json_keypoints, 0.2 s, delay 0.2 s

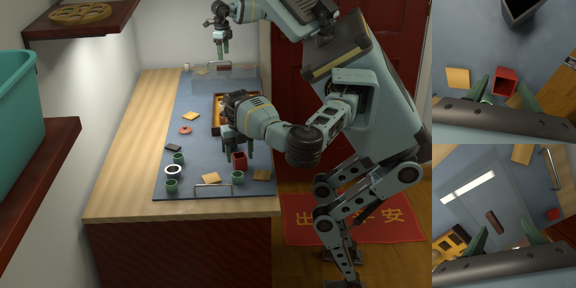R 585 -376 155, 0 -1 -100, -18 -98 1, 72. L 420 342 58, 0 0 -100, -92 -39 0, 64. Base. Camera 204 1681 931, 18 -84 -52, -98 -17 -7
{"right": {"points": [585.6, -375.2, 275.2, 593.5, -331.1, 154.8, 577.2, -421.2, 155.6]}, "left": {"points": [419.7, 342.1, 177.8, 381.1, 326.1, 57.8, 458.4, 358.8, 57.9]}, "base": [0.0, 0.0, 0.000]}

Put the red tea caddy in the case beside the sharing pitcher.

{"right": {"points": [585.7, -375.0, 275.3, 593.5, -330.8, 154.9, 577.2, -421.0, 155.7]}, "left": {"points": [419.6, 342.2, 175.1, 380.8, 326.0, 55.2, 458.1, 358.4, 55.1]}}
